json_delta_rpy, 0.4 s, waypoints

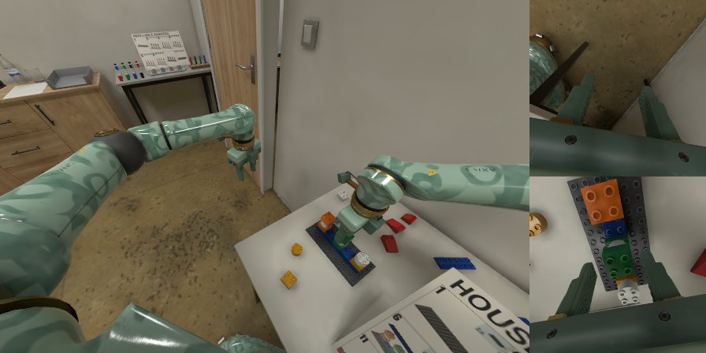R 459 -111 855, 0 0 -100, 76 -65 0, 52. L 589 236 853, 1 0 -100, 94 -34 1, 52. Base. Camera 174 26 1301, 66 23 -71, 32 -95 0

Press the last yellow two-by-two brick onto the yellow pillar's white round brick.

{"right": {"position": {"x": -46.3, "y": 29.3, "z": 32.2}, "rotation": {"roll": 0.1, "pitch": -0.1, "yaw": 2.9}}, "left": {"position": {"x": 0.0, "y": 0.2, "z": 0.0}}, "base": {"forward": 0.0, "left": 0.1, "turn_left": 0.0}}
